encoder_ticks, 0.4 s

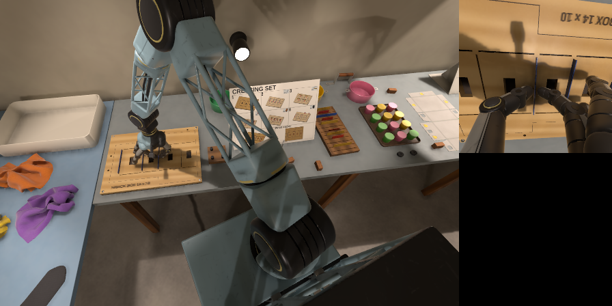R joints -9 50 15 107 -21 22 -35, 669 237 43, 4 7 -100, 29 95 8, 7, tips 0 -17 175, 30 103 173, 0 13 177, -30 104 172. Torso joints 583. Base. Head -25 56. Camera 4 174 922, 50 -23 -83, -42 -91 0
1951,2615,2215,3262,1804,2300,1647,7,0,-17,175,30,103,173,0,13,177,-30,104,172,583,0,0,2048,1763,2689

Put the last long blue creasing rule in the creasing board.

1956,2600,2221,3266,1807,2311,1644,10,0,-17,176,30,124,157,0,15,178,-30,124,157,583,0,0,2048,1763,2689
